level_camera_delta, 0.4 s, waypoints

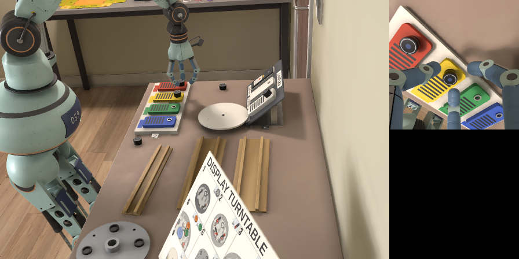R -108 720 1502, 0 100 0, 13 0 -99, 41, tips 0 -28 146, 24 14 146, -25 14 146. Base. Camera 803, -5 53 85, 100 10 0

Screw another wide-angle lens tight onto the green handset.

R563487528500434500501t500500499i500500500m500500500 B500500500
